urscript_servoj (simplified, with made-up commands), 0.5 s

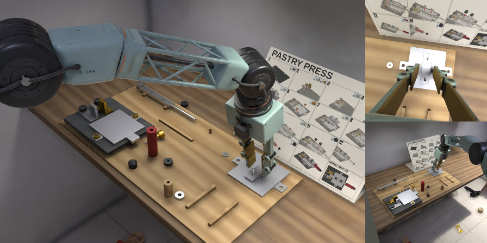R joints 22 75 35 6 56 -24, 1135 -406 58, 26 0 -97, -1 -100 0, 44. Torso joints 153. Base. Camera 382 -864 844, 56 57 -60, 71 -70 0
servoj([0.3785, 1.3094, 0.6170, 0.1116, 0.9736, -0.4211])
rq_move(191)
set_torso([0.153])
set_base([0.000, 0.000, 0.0000])

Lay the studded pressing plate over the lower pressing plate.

servoj([0.3771, 1.3302, 0.5946, 0.1111, 0.9722, -0.4191])
set_base([0.000, 0.000, 0.0001])
